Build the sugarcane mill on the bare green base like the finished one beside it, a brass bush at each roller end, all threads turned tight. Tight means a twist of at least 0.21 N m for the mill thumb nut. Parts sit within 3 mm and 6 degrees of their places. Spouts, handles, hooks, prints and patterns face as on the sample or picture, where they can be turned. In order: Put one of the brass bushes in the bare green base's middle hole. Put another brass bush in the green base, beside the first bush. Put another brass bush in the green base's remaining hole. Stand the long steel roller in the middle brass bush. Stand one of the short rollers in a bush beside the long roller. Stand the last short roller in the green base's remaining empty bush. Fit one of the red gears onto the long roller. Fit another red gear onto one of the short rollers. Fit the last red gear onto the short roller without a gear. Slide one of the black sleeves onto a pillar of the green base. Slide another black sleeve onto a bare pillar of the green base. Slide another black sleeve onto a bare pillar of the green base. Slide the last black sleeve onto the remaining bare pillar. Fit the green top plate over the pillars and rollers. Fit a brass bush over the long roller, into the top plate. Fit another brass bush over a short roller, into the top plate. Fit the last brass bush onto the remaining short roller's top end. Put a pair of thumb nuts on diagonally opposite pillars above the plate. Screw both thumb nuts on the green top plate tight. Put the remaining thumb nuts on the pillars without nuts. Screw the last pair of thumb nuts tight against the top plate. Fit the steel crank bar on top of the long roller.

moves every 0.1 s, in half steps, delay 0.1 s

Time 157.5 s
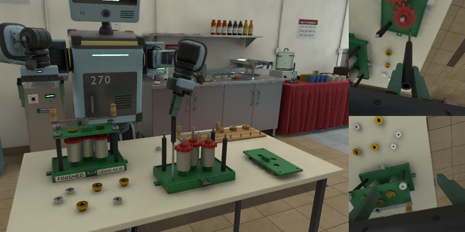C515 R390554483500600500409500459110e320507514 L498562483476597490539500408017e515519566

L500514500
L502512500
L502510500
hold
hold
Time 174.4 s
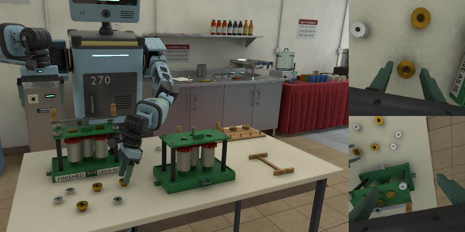C515 R390554483500600500409500459110e320507514 L452626487476596488455500589052e492559565

hold
hold
L500500500500500500460
L500500500500500500460
L500500500500500500460
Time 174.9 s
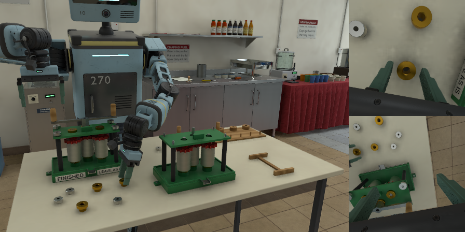C515 R390554483500600500409500459110e320507514 L452626487476596488455500589041e492559565

L500500500500500500465
hold
hold
L500478500
L502454500500498500500
L506428499498496500500
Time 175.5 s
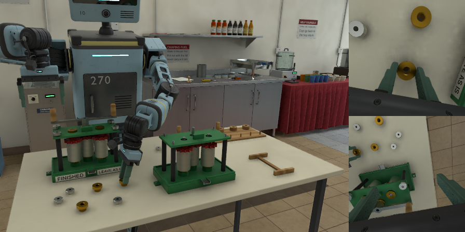C515 R390554483500600500409500459110e320507514 L452623487476596488455500589035e495558565

L508410502500494500500
L515398505500492500500
L525396509502490500500
L536398512502490500500
L546404515500490500500
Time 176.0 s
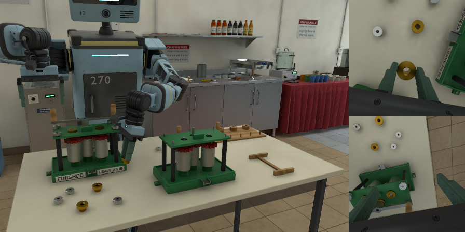C515 R390554483500600500409500459110e320507514 L457598489477596486449500586035e506547565

L559412520500488500500
L569420522502486500500
L579428524500486500500
L586442528500486500500
L594454531500484500500
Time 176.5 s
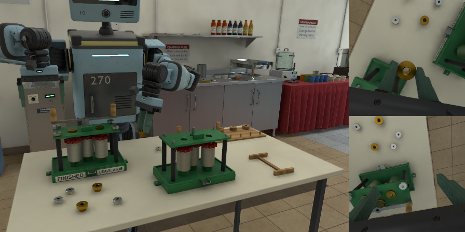C515 R390554483500600500409500459110e320507514 L475576494479596483438501579035e522539573

L595460534502482500500
L600466533502482500500
L600472533500484500500
L600482533500484500500
L596490532500484500500
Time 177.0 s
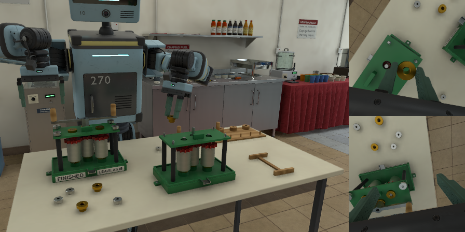C515 R390554483500600500409500459110e320507514 L503566503482596480427500568035e537536586

L578510526500488500500
L555526519500490500500
L529532510
L508528502
L500516500
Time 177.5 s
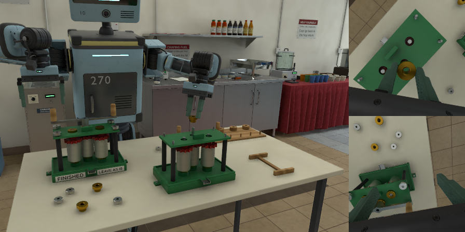C515 R390554483500600500409500459110e320507514 L518571508484596479421500561035e542538594

L500506500
hold
hold
L498504500
L498510500
